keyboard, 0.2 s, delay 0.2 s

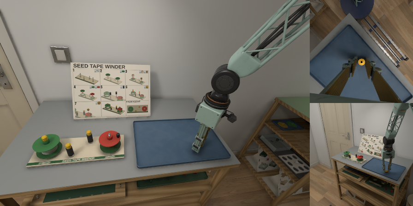R 262 522 453, 0 100 0, -63 0 -77, 34. Base. Camera 560, 6 56 83, 99 -10 0

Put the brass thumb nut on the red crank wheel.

> a2 r4 x18
